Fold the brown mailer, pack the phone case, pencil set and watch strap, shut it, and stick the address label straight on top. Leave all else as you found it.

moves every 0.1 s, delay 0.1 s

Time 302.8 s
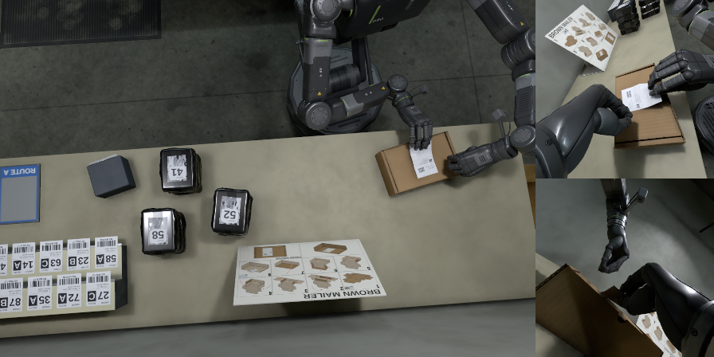C582 R626808322518541410528411465000t515540624i521552625m504552625r487547622l473550609e535804350 L644802310488598518584500554000t514458624i521449626m504447625r488449622l472447610e689766386

L457514488
L474516494
L492516499
L501512501
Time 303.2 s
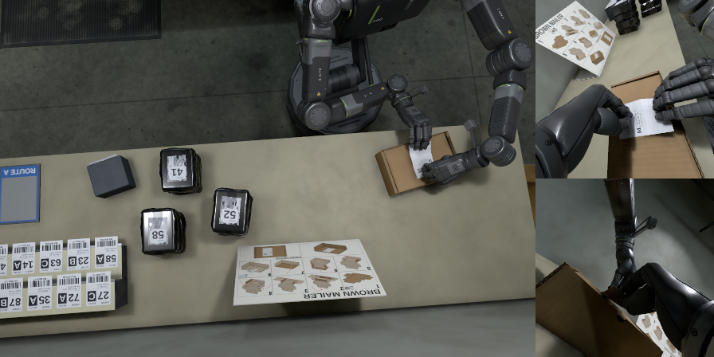C582 R625808322518541411528411465000t515540624i521552625m504552625r487547622l473550609e535804350 L630809305489598518584500554000t514458624i521449626m504447625r488449622l472447610e679768380

L501506501
L500505501t501496500i499503499
Rt500505498i499496498 L500506501m500499500
R500497501t500502500i500498500m500499500
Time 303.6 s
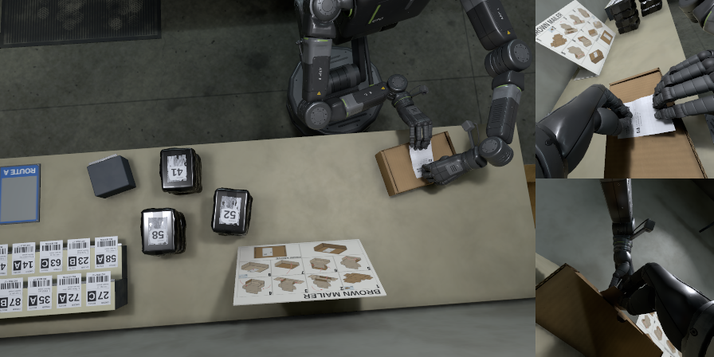C582 R625808322518541410528411465000t516540624i521552625m504551625r487547622l473550609e535804350 L630811305488598517584501553000t514458624i521448626m504449624r488451620l472447610e678770381

R500496501t500499500i501500500m500501500r500501500l500501500
R500495501t500499500i500501500m500502500r500502500l500502500 Lt501496498
R500495501t500501500i500499500m500500499r500499500l500499500
R500495501t500501500i499500500m500501500r500501500l500501500
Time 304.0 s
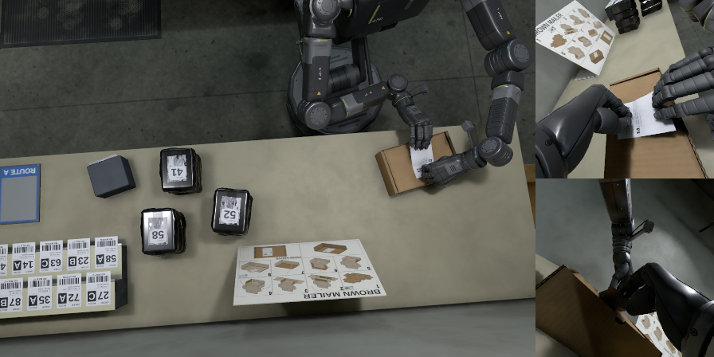C582 R625807322518541411528411465000t516538624i521553625m504552625r487549622l473551609e535804349 L630811305488598517585501553000t514458624i521448626m504449623r488451620l472447610e678770381

Rt500498499i500503499m500504500r500503500l500503500 Li500503499
R500497502t499490499i500510500m500512501r500513500l499513500
R500496502t499488499i500511500l499515500e501497497
Rt498490499r501508499l500511500
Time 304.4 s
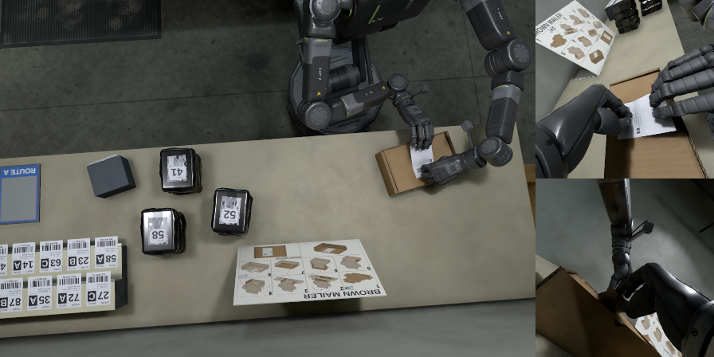C582 R626806322518541411528411465013t517531624i521559625m504560625r487556622l472559609e535804349 L629811305488598517585501553000t514458624i521448626m504450623r488451620l472447610e678770381

R499497502i500503500r500507500
R499497502m500501500r500505500
Rt497500500l500501500
Rt497501500
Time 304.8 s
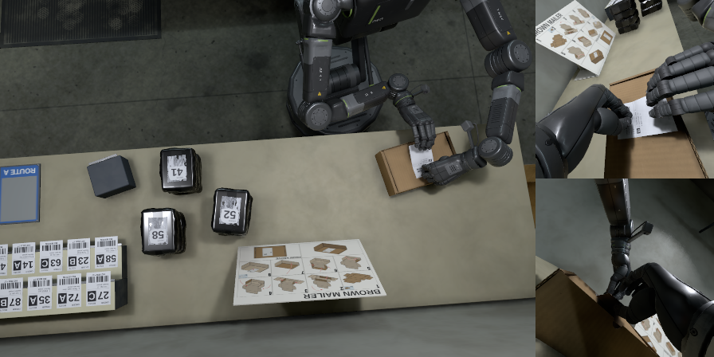C582 R626805322518541410528411465025t516524624i521564625m504564626r487565622l472566609e535803348 L630811305488598517585501553000t514458624i521448626m504449623r488451620l472447610e679771381

Rt497502500
Rt497503500
Rt497503500
Rt497503500
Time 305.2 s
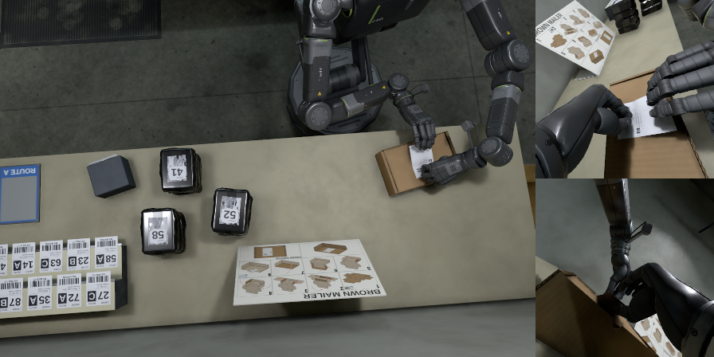C582 R626805322518541410528411465023t515526624i521564625m504564626r487565621l472567609e535803348 L630811305488598517585501553000t514458624i521448626m504449623r488451620l472447610e679771381

Li500503499
hold
hold
R498499504
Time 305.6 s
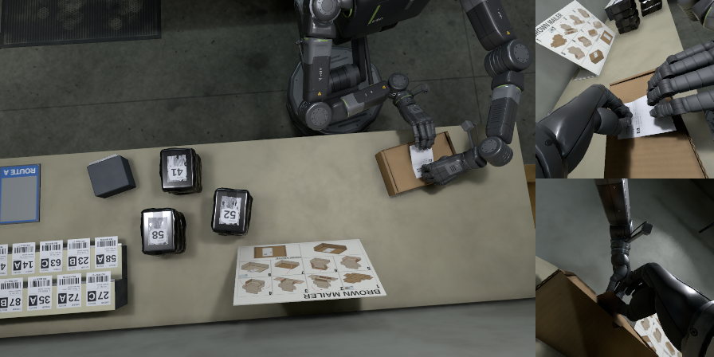C582 R626805322518541410528411465021t514528624i521564625m504564626r487565621l472567609e535803348 L630811305488598517585501553000t514458624i521448626m504449623r488451620l472447610e679771381

R497499508
R497499511t498501500
R497498512t500501500
R497498510t502501500
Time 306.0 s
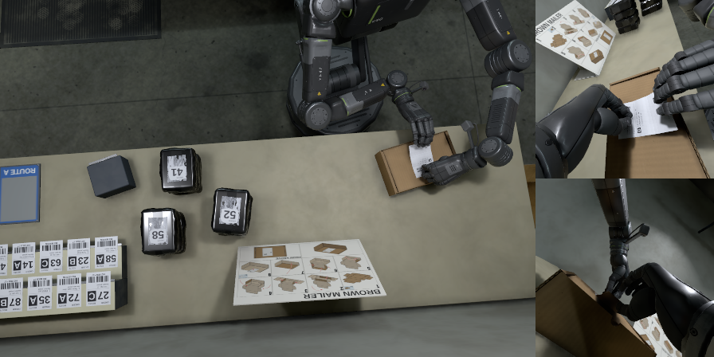C582 R625805325518541411528411465021t513528624i521564625m504564626r487565621l472567609e535804349 L630811305488598517584501553000t514458624i521448626m504449623r488451620l472447610e679771381

R497498510
R498498510
R498498510e502499500
hold
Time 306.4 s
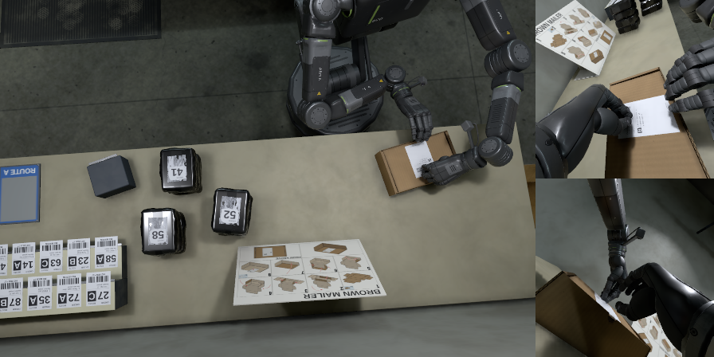C582 R623804329518541411528411465020t515529624i521564625m504564626r487565621l472567609e535805350 L630811305488598517584501553000t514458624i521448626m504449623r488451620l472447610e678771381

Lt501497499
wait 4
R500499501
R501499502
hold
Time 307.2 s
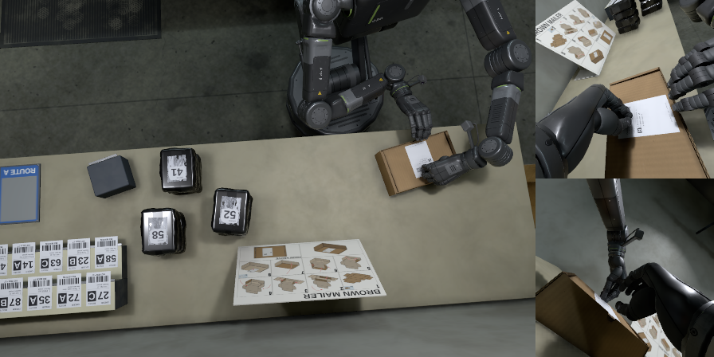C582 R623804330518541410528411465020t515529624i521564625m504564626r487565621l472567609e535804350 L630811305488598517584501553000t514458624i521449626m504449623r488451620l472447610e678770381

R500499501
Lt501496499
hold
R496492503t500495500i500506500m500506500r500506500l500506500e496503502
R489479507t500489500i500512500m500512500r500511500l500511500e490505504
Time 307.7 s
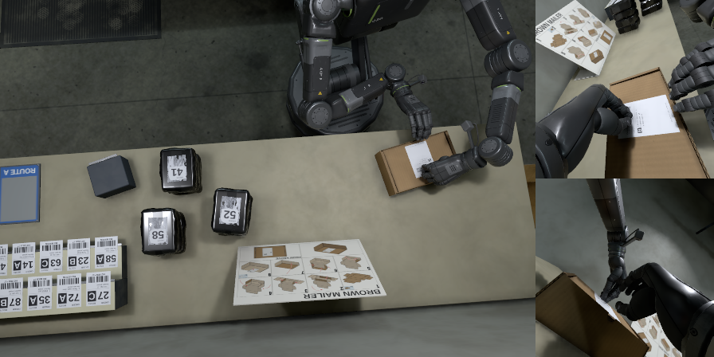C582 R623804331518541410528411465020t515529624i521564625m504564626r487565621l472567609e535805350 L630811305488598517585501553000t514458624i521449626m504449623r488451620l472447610e678770381

R477474505t500486500i500514500m500514500r500512500l500512500e480500501
R465478498r500509500l500509500e465491498
R457485491e454486498 L501503502
R455486489e449482502 L501501503
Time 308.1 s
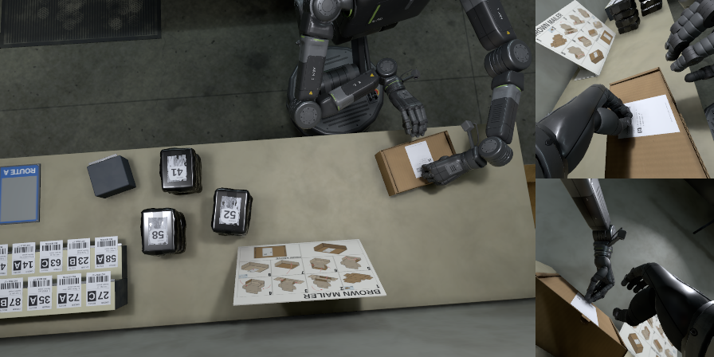C582 R612795331518541411529411465049t515515624i521579625m504579626r487579622l472581609e527804350 L630811305488598517585501553000t514458624i521449626m504449623r488451620l472447610e678771380

R455487489e448480505 L501496504
R457486489e449477508 L500489505
R467489491e460481509 L498488511
R483493496e480489505 L495493521
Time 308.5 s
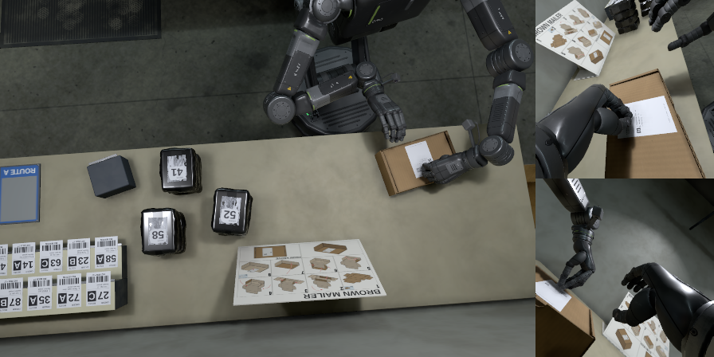C582 R594790325518541411528411465050t515514624i521579625m504580626r487580622l472582609e505796351 L630809306489598518584500554000t514458624i521448626m504448624r488449622l472447610e679770381

L494503524
L497509516
L499508506
L500506502
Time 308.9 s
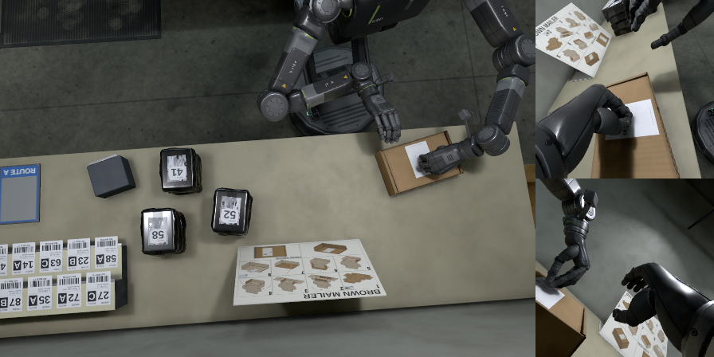C582 R591789325518541411528411465050t515514624i521579625m504580626r487580622l472582609e500793352 L627810313489598518584500554000t514458624i521448626m504448624r488449622l472447610e686772385

L500503501
L501504502
L500500505e503497501
L499491510
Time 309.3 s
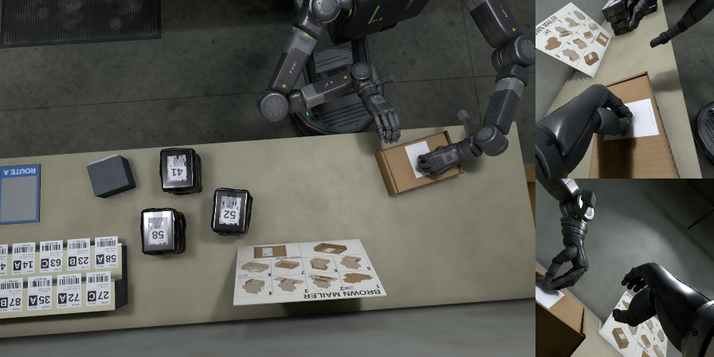C582 R591789324518541410528411465050t515514624i521579625m504580626r487580622l472582609e500793353 L627811313488598517584501554000t514458624i521448626m504448624r488450621l472447610e686773385

L497489516
L495495521
L495504519
L497506511
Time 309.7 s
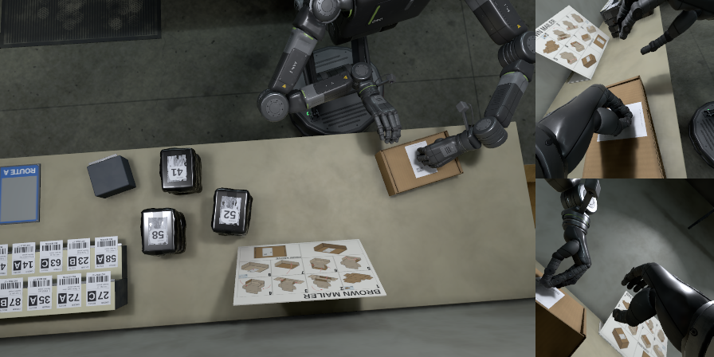C582 R591789324518541410528411465050t515514624i521579625m504580626r487580622l472582609e500793352 L625809320489598518584500554000t514458624i521448626m504448624r488449622l472447610e690771388

L499505503
L500504500
L500503501t500497499
L501503501
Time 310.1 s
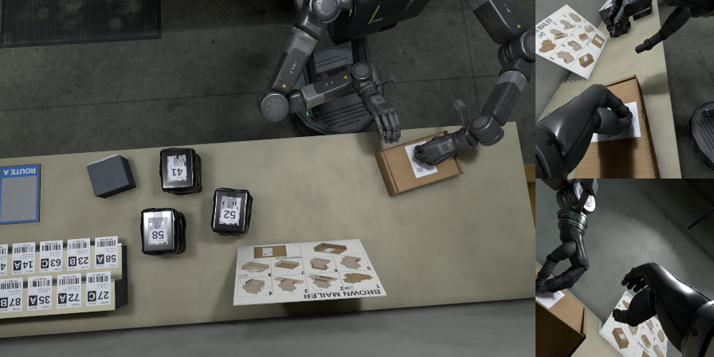C582 R591789324518541410528411465050t515514624i521579625m504580626r487580622l472582609e500793352 L625811321488598517584500554000t514458624i521448626m504448624r488450621l472447610e691773389

L501498502
L501489503t501497499
L501485503
L500489502
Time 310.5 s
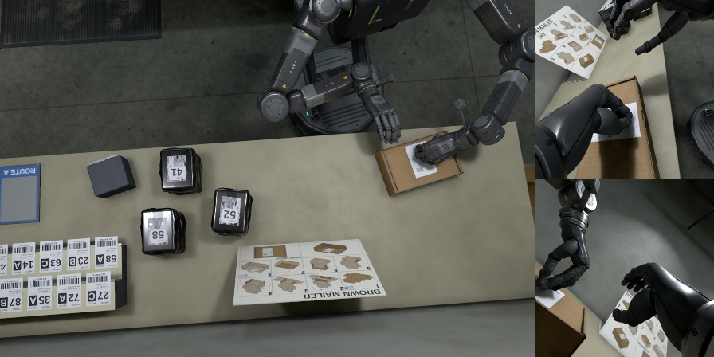C582 R591789324518541411528411465050t515514624i521579625m504580626r487580622l472582609e500793352 L625809321488598518584500554000t514458624i521448626m504448624r488449622l472447610e692773389

hold
L500499501
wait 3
L501499502
hold
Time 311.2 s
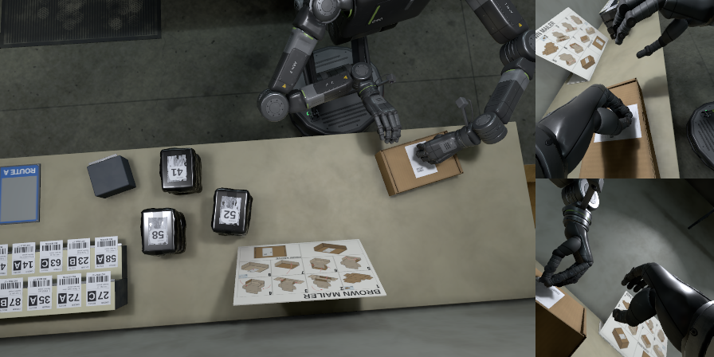C582 R591789324518541410528411465050t515514624i521579625m504580626r487580622l472582609e500793352 L625807321488598518584500554000t514458624i521448626m504448624r488449622l472447610e692771389

L501499501
hold
hold
L507485505499497499500i500502499
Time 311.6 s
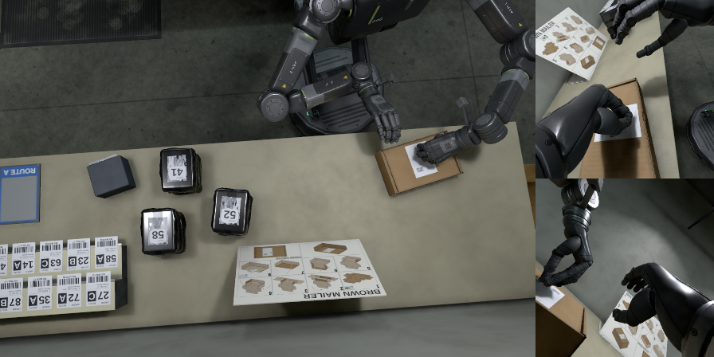C582 R591789324518541410528411465050t515514624i521579625m504580626r487580622l472582609e500793352 L625807322488598518584500554000t514458624i521448626m504448624r488449622l472447610e692771389

L516472509499494499500t501506501i500494501m500492502r499492501l498492501e517483511
L529471515498490498500t500522502i501481502m500481502r499480502l498482502
L539479520498486498500t500532500i501471500m500471500r500471500l500473500
L545483521497484498500t500526499i499479499r501479499l501479499
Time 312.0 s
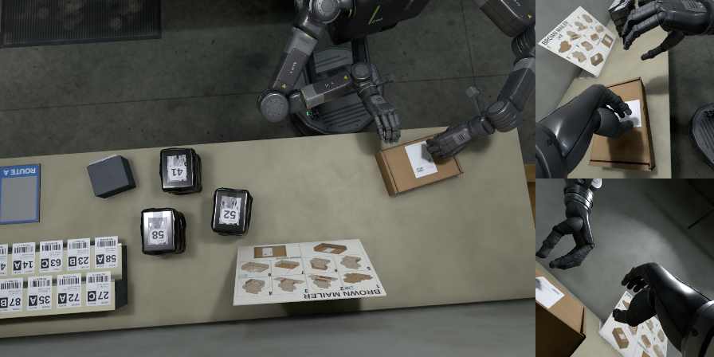C582 R591789324518541410528411465050t515514624i521579625m504580626r487580622l472582609e500793352 L634798326489598515578499563022t515471626i522436628m504434626r487435623l470434612e698766394

L545484521497484498500i499485498m500487499l501487498
L543484520498484497500t501504500r500494499l501492499
L543483520498484497500e524487538
L543483520498485497500
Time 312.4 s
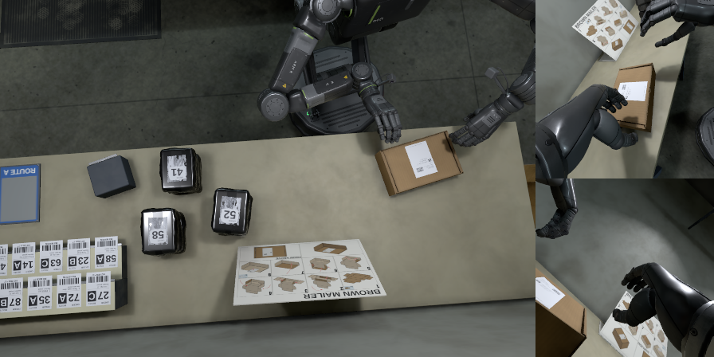C582 R592789325518541410528411465050t515514624i521579625m504580626r487580622l472582609e500793352 L652792334490599508561500579060t515491624i521416626m504416625r488417622l472414610e712763411

L541484520498485497500
L525490513499491498500
L508496505500497499500
hold
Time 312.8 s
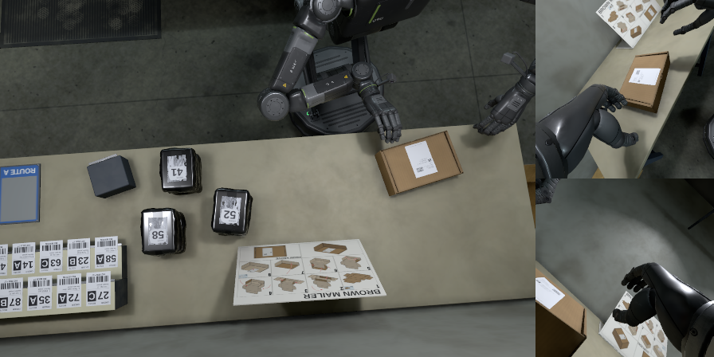C582 R592789325518541410528411465050t515514624i521579625m504580626r487580622l472582609e500793353 L666787341492600504546501589060t515491625i521415626m504416625r488415621l472413610e719759425

hold
hold
hold
hold
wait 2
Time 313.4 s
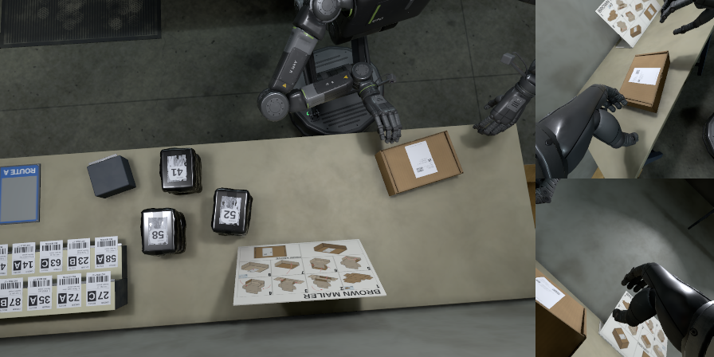C582 R592789325518541410528411465050t515514624i521579625m504580626r487580622l472582609e500793353 L666787341492600504546500589060t515490625i521415626m504416625r488415621l472413610e719759425

L488504487501508502500t500494500i500505500m500505500r500505500l500504500
L477510473502516503500
L471514465503519503500i500505500m500505500r500505500
L472514464503519503500t500496500i500505500m500505500r500505500l500503499
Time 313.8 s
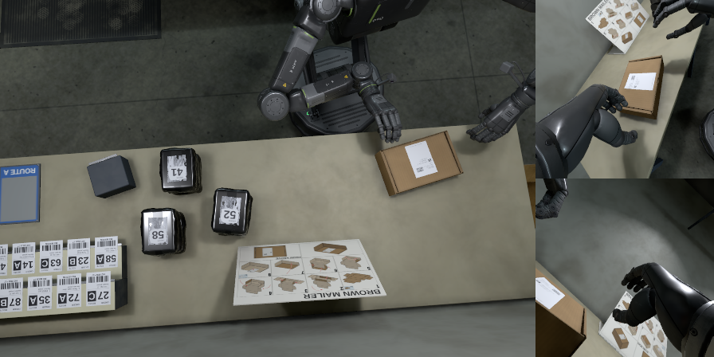C582 R592789325518541410528411465050t515514624i521579625m504580626r487580622l472582609e500793353 L660790333490599508559500581051t515486625i521420626m504420625r488420621l472417610e716761417

L473513466503519503500t500496500i500505500m500505500r500505500
L473513468503519503500t500496500i500505500m500505500r500505500l500504500
L472514469502517503500t500496500i500506500m500505500r500505500l500506500e459503459
L471517471501513502500t500495500i500506500m500505500r500505500l500506500
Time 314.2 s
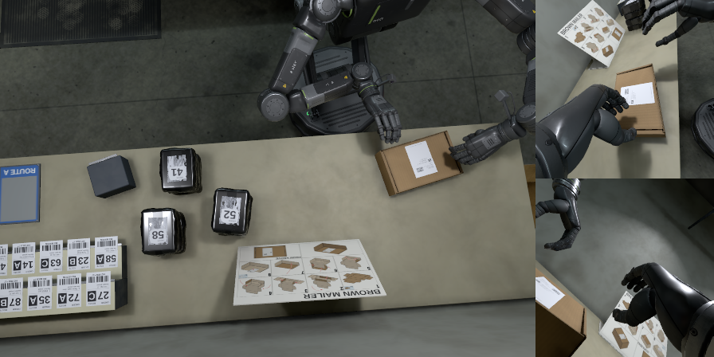C582 R591789324518541410528411465050t515514624i521579625m504580626r487580622l472582609e500793352 L649796319488598516579499561040t515481625i521426626m504426625r488426622l472421609e702765397

L470521475500507501500t500495500i500506500m500505500r500505500l500505500
L471524480500503500500t499495500i500506500m500505500r500505500l500505500
L480524487t499495500i500506500m500505500r500505500l500505500
L489521493t500494500i500506500m500505500r500505500l500505500
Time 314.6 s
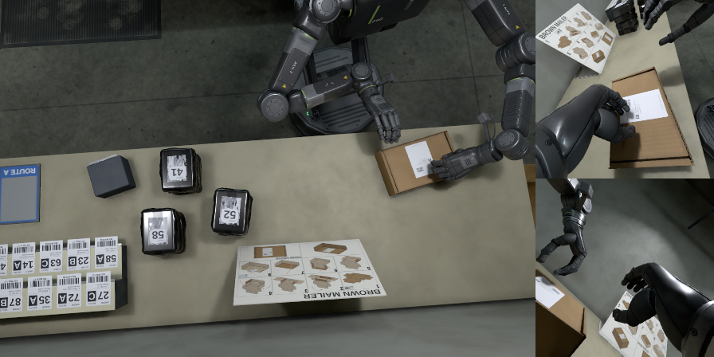C582 R591789324518541410528411465050t515514624i521579625m504580626r487580622l472582609e500793353 L637806308489598519585500553027t515475625i521434626m504433625r488433622l472428609e686767384

L497514498t500494500i500506500m500505500r500505500l500505500
L499506500t500494500i500506500m500505500r500505500l500505500
L501503501t500494499i500506499m500505500r500505500l501505500
L501504502t500494499i500506499m500505500r500505500l501505500
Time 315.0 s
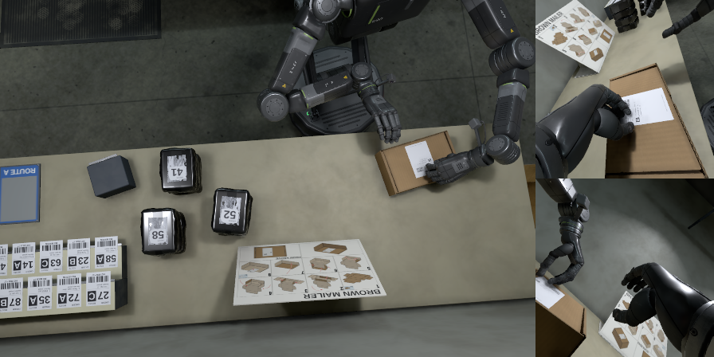C582 R591789325518541410528411465050t515514624i521579625m504580626r487580622l472582609e500793353 L635810307489598518585500553013t515468625i521442626m504438625r488439622l472435609e682770382

L502505502t500495500i500505500m500505500r500505500l500505500
L503506502i500504500m500504500r500505500l500505500
Lt500496500i500504500m500504500r500505500l500505500
Lt500495500m500504501r500505500l500505500
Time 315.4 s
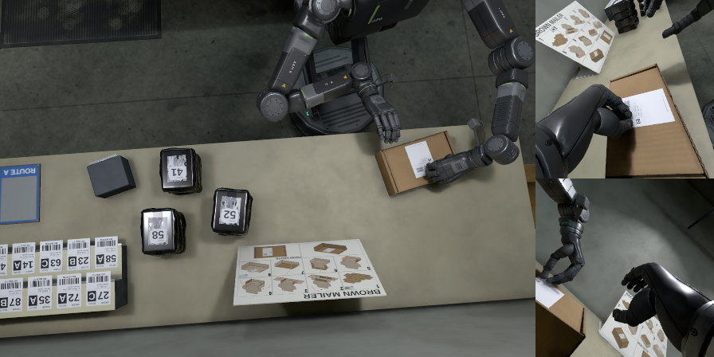C582 R591789324518541410528411465050t515514624i521579625m504580626r487580622l472582609e500793353 L634811306488598517585501553002t515462625i521448625m504443625r488444622l472441609e682771382

Lt500495500m500504501l500505500
Lm500504501r500503500
L504503503t500495498i499503499m500499500
L505489504t500494498i499504499m500499500
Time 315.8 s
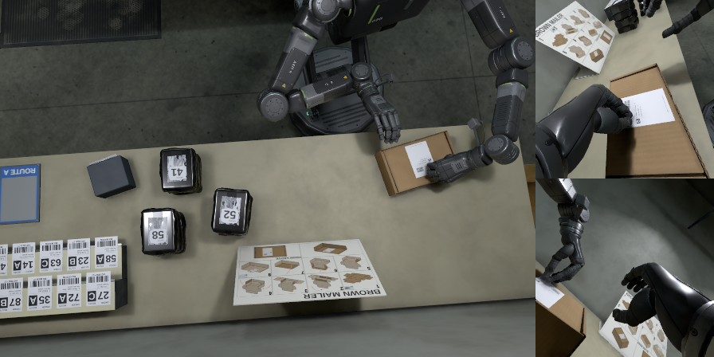C582 R591789324518541410528411465050t515514624i521579625m504580626r487580622l472582609e500793353 L634811306488598517585501553000t515459625i521448626m504449625r488448622l472447609e682771382

L507473507501498500500e510485503
L514467516499494499500t501504500i500495500m500493501r499492501l498492502
L524474527499489498500t501521501i501481501m500481501r499480502l498482502
L531481534498487498500t501530500i501469499m500471500r500471500l500473500
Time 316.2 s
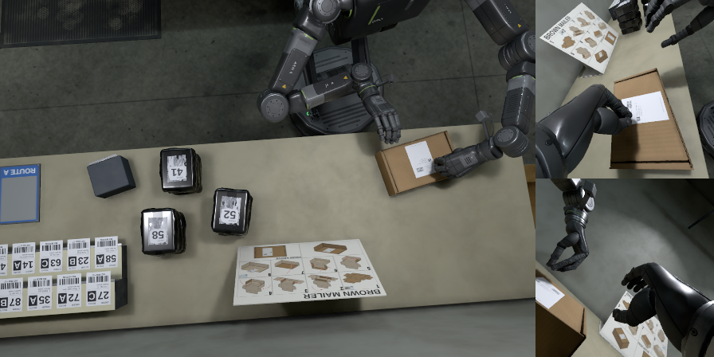C582 R591789324518541411528411465050t515514624i521579625m504580626r487580622l472582609e500793352 L639802310489598516582499558001t515461625i521447626m504443625r487444622l471442611e687766385

L533482534498486498500t500526499i500474498r501479499
L532484533498486498500t500515499i500484498m500487499l500486498e539491540
L531484533498486498500m500496500r500494499l501492499
L531484534498485498500
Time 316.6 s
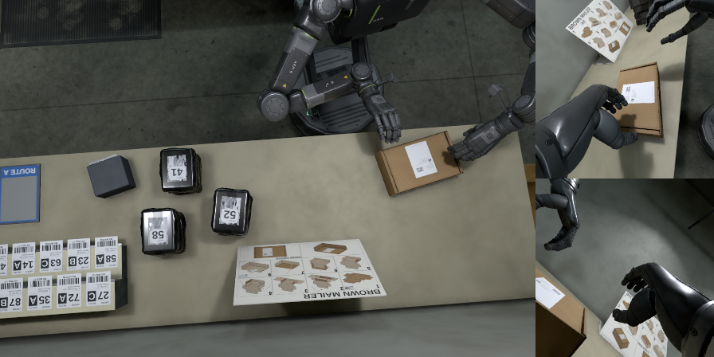C582 R592789324518541411528411465050t515514624i521579625m504580626r487580622l472582609e500793353 L652795324490599510568500573058t515490624i521416625m504416625r488419622l471416610e706764402

L531484534498485498500r500497500
L531484534498486498500
L529485531499487498500
L518490520500492498500
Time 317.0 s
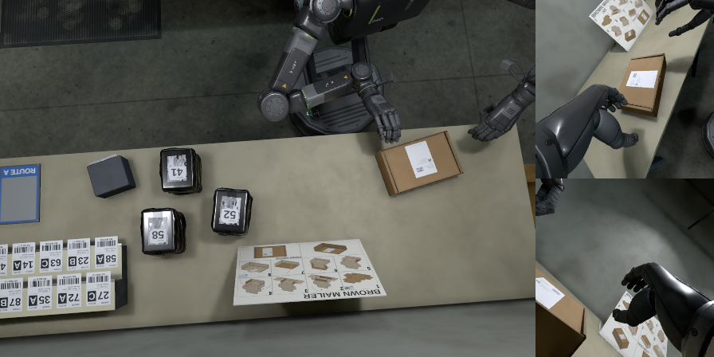C582 R592789325518541410528411465050t515514624i521579625m504580626r487580622l472582609e500793352 L665789339491599505551501586061t515491624i521415625m504416625r487415622l472413609e717761420

L506496507500497499500
L499499500
hold
hold
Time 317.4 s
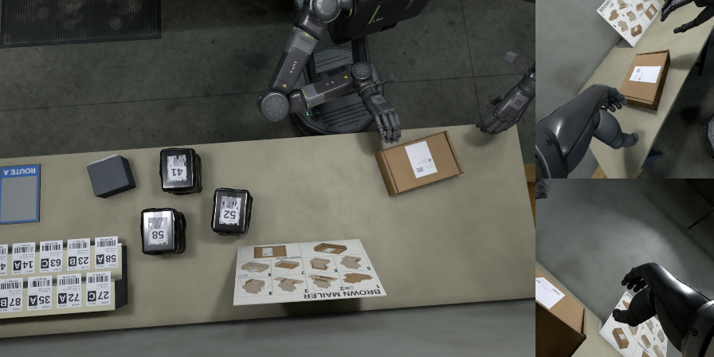C582 R591789324518541410528411465050t515514624i521579625m504580626r487580622l472582609e500793352 L668787342492600504546500589061t515491624i521415625m504416625r487415622l472413609e720760427

hold
hold
hold
hold
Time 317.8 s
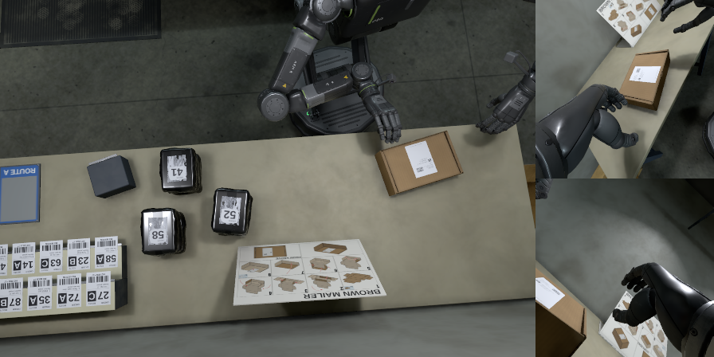C582 R592789325518541410528411465050t515514624i521579625m504580626r487580622l472582609e500793352 L668787342492600504546500589061t515491624i521415625m504416625r487415622l472413609e720760427

hold
hold
hold
hold
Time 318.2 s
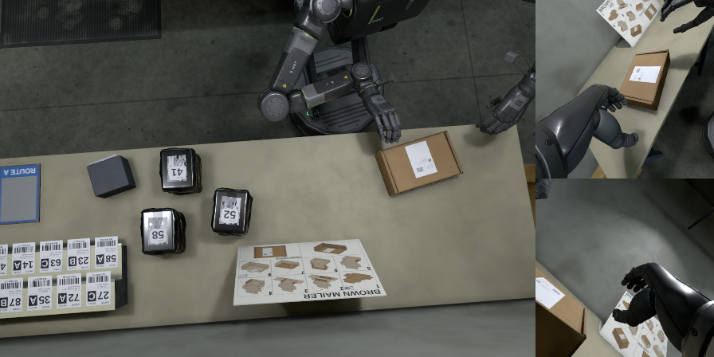C582 R592789324518541410528411465050t515514624i521579625m504580626r487580622l472582609e500793352 L668787342492600504546500589061t515491624i521415625m504416625r487415622l472413609e720760427

done
